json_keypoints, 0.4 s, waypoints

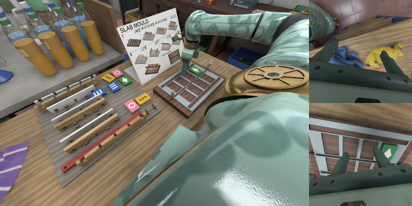R 359 -548 919, -1 -1 -100, 31 -95 0, 63. L 204 578 1012, 1 0 -100, 58 82 1, 110. Base. Head -48 54. Camera 136 -54 1311, 39 -44 -81, -74 -67 0
{"right": {"points": [359.8, -546.8, 1039.0, 346.1, -508.1, 918.9, 371.9, -586.9, 919.1]}, "left": {"points": [202.9, 578.3, 1132.4, 241.6, 631.4, 1012.8, 166.8, 525.0, 1012.1]}, "base": [0.0, 0.0, 0.000], "head": [-0.836, 0.943]}

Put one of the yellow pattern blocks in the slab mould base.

{"right": {"points": [392.5, -427.3, 1037.3, 360.3, -399.7, 917.7, 421.2, -456.0, 917.0]}, "left": {"points": [203.2, 578.1, 1132.5, 241.9, 631.2, 1012.8, 167.1, 524.9, 1012.1]}, "base": [-0.1, 0.0, 0.000]}
